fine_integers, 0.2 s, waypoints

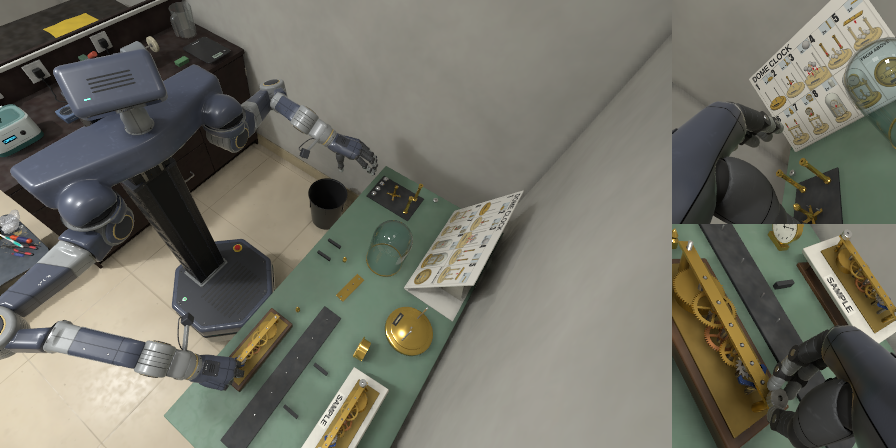R 504 -276 89, 0 0 -100, 85 53 0, 11, tips 13 35 124, 25 61 125, 6 62 125, -9 40 60, -21 40 55. L 438 418 258, 35 20 -91, -89 -21 -39, 96, tips 15 12 123, 21 -106 124, 4 -106 125, -13 -107 122, -28 -104 102. Base. Camera 780 -259 1108, -27 46 -85, 81 59 7
50410,-27634,8873,-15158,-27461,-35,1100,1331,3538,12367,2469,6085,12549,556,6191,12486,-948,3999,6036,-2105,3998,5474,43824,41844,25753,-21761,16740,-2230,9600,1502,1197,12309,2110,-10566,12424,397,-10620,12530,-1254,-10691,12154,-2813,-10438,10222,0,0,0

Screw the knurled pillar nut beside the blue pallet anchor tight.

50409,-27653,8919,-17376,-26107,-31,0,1757,5472,11619,2175,4911,12109,539,5247,12103,-954,4011,5903,-2105,4098,5274,43857,41810,25752,-21764,16745,-2237,9600,1500,1195,12310,2112,-10562,12425,398,-10616,12531,-1257,-10691,12153,-2815,-10435,10223,-11,14,1
